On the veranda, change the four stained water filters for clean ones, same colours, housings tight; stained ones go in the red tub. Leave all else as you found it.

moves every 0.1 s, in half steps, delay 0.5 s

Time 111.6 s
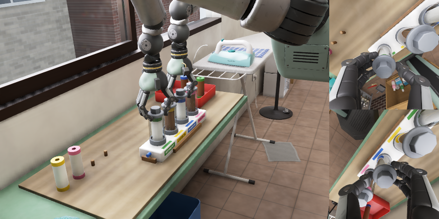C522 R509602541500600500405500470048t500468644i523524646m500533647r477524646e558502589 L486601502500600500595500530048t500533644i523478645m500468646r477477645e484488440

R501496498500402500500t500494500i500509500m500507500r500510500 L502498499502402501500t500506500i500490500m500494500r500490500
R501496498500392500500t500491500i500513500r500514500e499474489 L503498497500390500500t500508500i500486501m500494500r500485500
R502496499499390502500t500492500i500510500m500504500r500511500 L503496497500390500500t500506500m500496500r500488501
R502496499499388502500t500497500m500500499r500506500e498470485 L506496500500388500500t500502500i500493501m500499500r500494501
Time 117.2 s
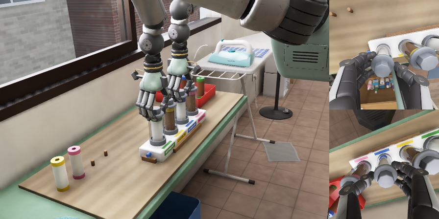C522 R509602541500600499424500434047t500470644i523525645m500535647r477527646e558501589 L487601502500600500576500565047t500530644i523474646m500465647r477473646e484488440

hold
R500498500500500500500t500526491i500489497m500479496r500488497 L501498498502502501500t500474491i500512497m500520496r500512497
R498498499500502500500t500509498i500496499m500493499r500496499 L499498498t500491498i500504499m500507499r500504499
R498498499500500500500t500499500i500501500m500501500r500501500 L499498498500500500500t500501500i500499500m500499500r500499500
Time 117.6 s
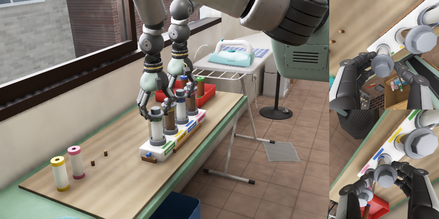C522 R510602541500600500405500469047t500470644i523525645m500535647r477527646e558501589 L487601502500600500595500532047t500530644i523474646m500465647r477473646e485486441

R500498500500494500500 L500498500500494500500
R500498500500478500500i500501500m500501500r500501500 L500498500500478500500i500499500m500499500r500499500
R500498500500458500500t500501500i500501500m500501500r500501500 L501498498500458500500t500499500i500499500m500499500r500499500
R500498500502428501500t500499500i500503500m500503500r500503500 L502498499500428500500t500501500i500497500m500497500r500497500
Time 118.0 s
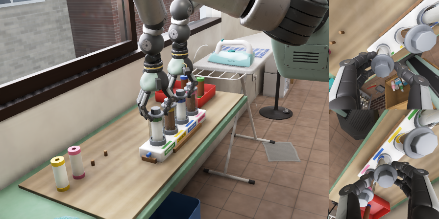C522 R509602541500600500405500470048t500470644i523525646m500535647r477527646e558501589 L487601502500600501595500530048t500530644i523474646m500465647r477473646e485486441

R500498500502402501500t500494500i500510500m500506500r500510500e497474489 L502498499500404500500t500506500i500490500m500494500r500490500
R501498498500392500500t500492500i500511500m500506500r500510500 L501500498500394500500t500508500i500486500m500494500
R502498499500388500500t500492501i500509501m500503500 L501500498500390500500i500491501m500496500r500492501
R502500499500388500500t500496501e496472484 L502498499500388500500t500504501m500499500
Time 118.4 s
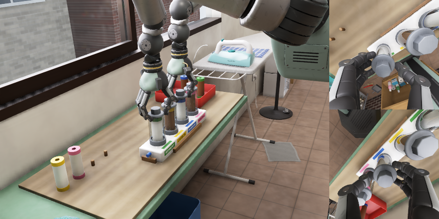C522 R509602541500600500409500460052t500467644i523527646m500537647r477528646e558501589 L486601502501600500591499541052t500533644i523473646m500463647r477472646e484486440

R502498499500388500500m500499500 L504496501500388500500m500501500
R502498499501390502500t500501500m500498500 L504498499500392500500i500501500m500502500e496518501
R502498499499390502500t500501500m500497500r500501501 L502500499500390500500m500503500
R502498499500388500500 L501500498500388500500m500503500
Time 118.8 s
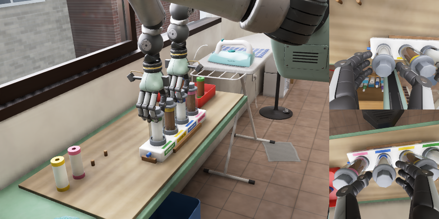C522 R509602541500600500457500410063t500461644i523536646m500542647r477536646e558496587 L486601502500600500542499591063t500538644i523462646m500458647r477464646e483490438

R500498500502392501500e495472475 L502498501500390500500
R501500498502392501500 L502498499500392500500
R502498499500388500500e497490489 L502498499500390500500e498516501
R502498499500390500500e498500499 L502498499500390500500e500496506
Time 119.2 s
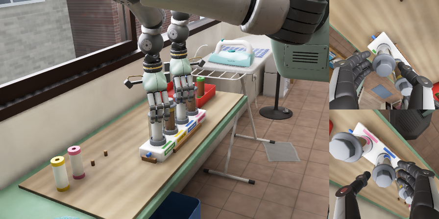C522 R509602541500600500539500408065t500459645i523539647m500541647r477538646e557490583 L486601502500600500461500592065t500541645i523460647m500458647r477461647e481495436

R504498501499392502500e499506502 L502498501500390500500e500494506
R504500501499390502500e499502498 L502498501500390500500
R502500501500390500500e498504499 L502498499500390500500e501500502
R501498498502388501500e497500495 L503498497500388500500e498496506
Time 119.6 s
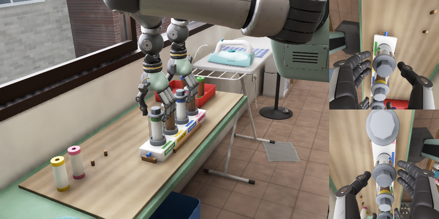C522 R509602541500600500594500467063t500459645i523539647m500539647r477539647e556484579 L486601502500600500406500533063t500541645i523461647m500461647r477461647e480500435

R502498499502390501500e496502499 L502498499500388500500
R504498499500390500500 L502500499500390500500e498506499
R504498499500392500500e500504500 L502498499500394500500e499496504
R502498499499412502500 L504498499500414500500
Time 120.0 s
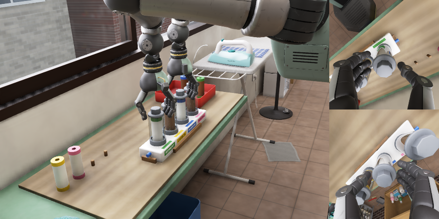C522 R509602541500600500588500547063t500459645i523539647m500539647r477539647e557484579 L486601502500600500412500453063t500541645i523461647m500461647r477461647e480500435

R502498501499438502500e499506502 L502498501500436500500
R502498501500468500500 L502498499500466500500
R502498499500490500500
hold
